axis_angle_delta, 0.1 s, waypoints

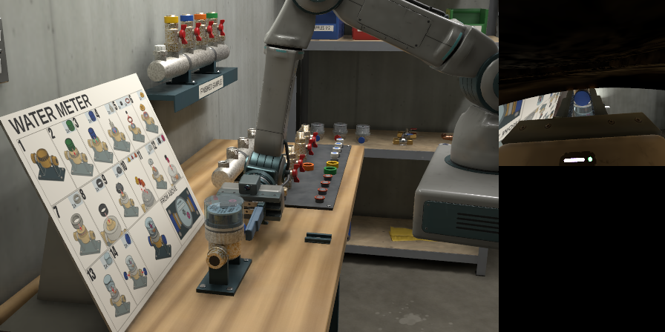R 423 378 40, -16 97 -19, -99 -16 0, 30. Camera 54 1193 401, 38 -89 -27, -92 -39 -1

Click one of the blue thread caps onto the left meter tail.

position: -0.1 0.6 0.0; rotation: -0.52 0.08 0.85 0.5; gripper: 1.3
